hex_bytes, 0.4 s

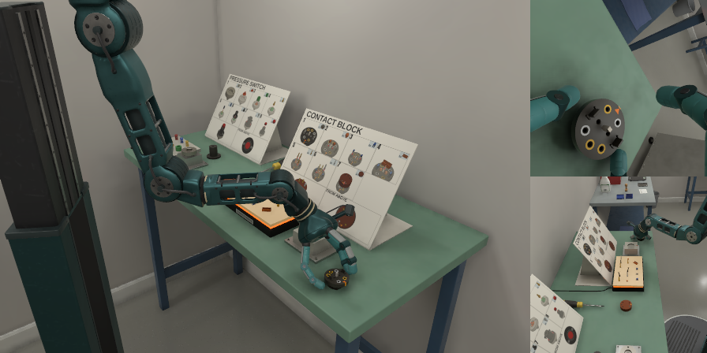R 167 612 761, 42 66 -62, -53 -38 -76, 83, tips 0 -50 153, 42 25 152, -44 25 153. Base. Camera 650, 0 43 90, 100 1 0

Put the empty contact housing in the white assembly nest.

8127E57F4A2F99C5B56FD800800800800800800800800800800800800
